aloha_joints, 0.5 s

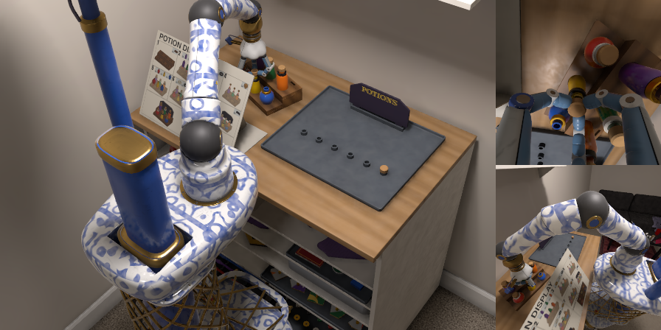R joints -38 50 -18 77 17 55 34, 564 257 90, 2 1 -100, 95 -30 1, 18, tips 0 -19 131, 14 8 131, -14 9 131. Torso joints 588. Base. Camera -722 -920 1409, 50 49 -71, 64 -76 -7
[-0.659, 0.881, -0.313, 1.337, 0.298, 0.952, 0.589, 0.13, 0.000, -0.019, 0.131, 0.014, 0.008, 0.131, -0.014, 0.009, 0.131, 0.588, 0.000, 0.000, 0.000]

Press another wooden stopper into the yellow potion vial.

[-0.653, 0.911, -0.305, 1.335, 0.304, 0.927, 0.585, 0.02, 0.000, -0.006, 0.123, -0.003, -0.001, 0.118, 0.002, -0.002, 0.119, 0.587, 0.000, 0.000, 0.000]
